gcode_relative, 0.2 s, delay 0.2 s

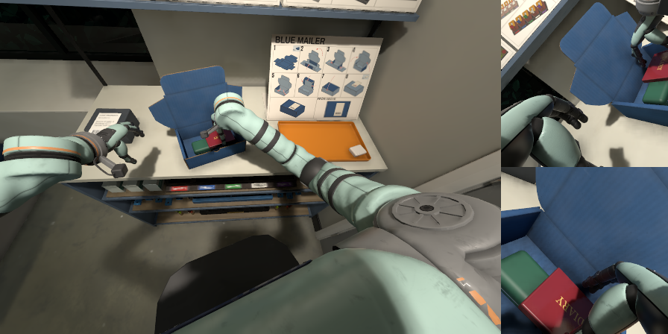R 557 -102 58, 0 0 -100, 100 5 0, 77, tips 13 -6 105, 18 83 106, 3 85 105. L 506 138 147, 24 -10 -97, -89 37 -25, 66, tips 13 0 104, 18 -78 105, 4 -79 105. Base. Camera 139 -28 530, 45 -23 -86, -37 -93 6

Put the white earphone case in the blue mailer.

T1 G91 G1 X0.4 Y0.3 Z14.5 A0.0 B0.0 C0.0 S77.9
